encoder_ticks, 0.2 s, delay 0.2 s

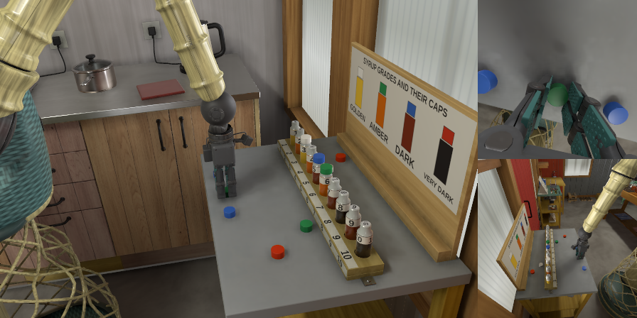R joints 141 2 -14 127 26 -17 -13, 567 -334 883, -1 0 -100, -39 -92 0, 26. Torso joints 636. Base. Camera 126 -1179 1497, 44 76 -49, 84 -53 -7
3653,2067,1892,3489,2341,1856,1895,26,636,0,0,2048

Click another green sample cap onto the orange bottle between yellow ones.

3669,2058,1887,3492,2338,1840,1899,0,636,0,0,2048
